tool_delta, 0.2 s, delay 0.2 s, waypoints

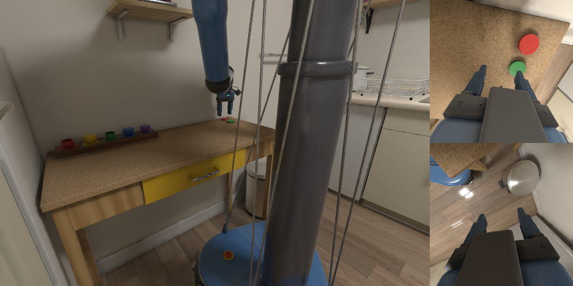R 405 258 1105, -3 99 10, -30 -10 95, 70. L 52 255 1161, -5 100 6, 82 0 58, 64. Base. Camera 1078, -1 36 93, 100 2 0

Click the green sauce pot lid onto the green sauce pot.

R499500501499500500500 L496544528499500500497 B500500500
